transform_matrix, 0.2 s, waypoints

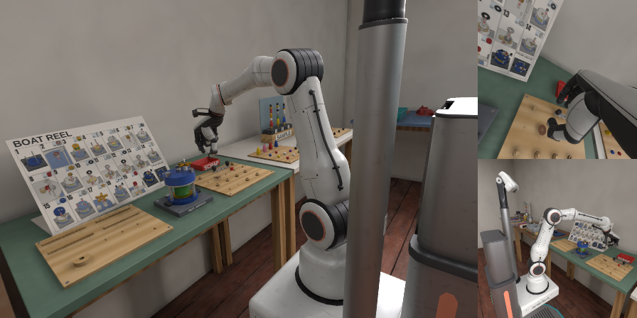R 699 -168 113, 2 0 -100, 98 -20 2, 25, tips 23 29 166, 25 88 157, 9 62 105, -14 57 94, -30 55 84. Base. Camera -160 533 426, 66 -69 -30, -74 -67 -8
matrix: 0.201 0.979 0.018 0.699 0.980 -0.201 -0.004 -0.168 -0.001 0.018 -1.000 0.113; gripper: 0.025; thumb: 0.023 0.029 0.166; index: 0.025 0.088 0.157; middle: 0.009 0.062 0.105; ring: -0.014 0.057 0.094; little: -0.030 0.055 0.084
base: 0.000 0.000 0.000

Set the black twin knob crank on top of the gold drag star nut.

matrix: 0.132 0.991 0.030 0.717 0.991 -0.132 -0.009 -0.212 -0.005 0.031 -1.000 0.080; gripper: 0.016; thumb: 0.024 0.038 0.154; index: 0.025 0.087 0.157; ring: -0.014 0.057 0.093; little: -0.030 0.056 0.083
